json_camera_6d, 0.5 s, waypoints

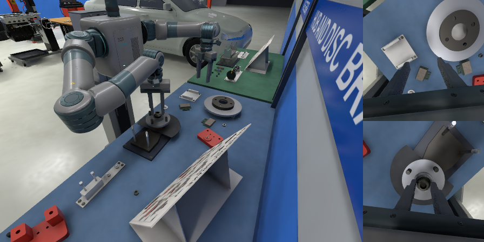R -119 -44 826, -2 79 62, -100 2 -6, 38. L 133 -264 1030, -2 78 62, 63 49 -60, 71. Base. Camera 607, 2 -79 -62
{"right": {"position": [-0.119, -0.044, 0.826], "rotation": [0.060, 0.618, -0.784, -0.998, 0.020, -0.060], "gripper": 0.038}, "left": {"position": [0.133, -0.264, 1.030], "rotation": [0.775, -0.380, 0.505, 0.631, 0.491, -0.600], "gripper": 0.071}, "base": [0.000, 0.000, 0.000]}

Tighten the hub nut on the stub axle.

{"right": {"position": [-0.119, -0.045, 0.826], "rotation": [0.914, 0.266, -0.305, -0.404, 0.559, -0.724], "gripper": 0.038}, "left": {"position": [0.133, -0.264, 1.030], "rotation": [0.775, -0.380, 0.504, 0.631, 0.491, -0.600], "gripper": 0.071}, "base": [0.000, 0.000, 0.000]}
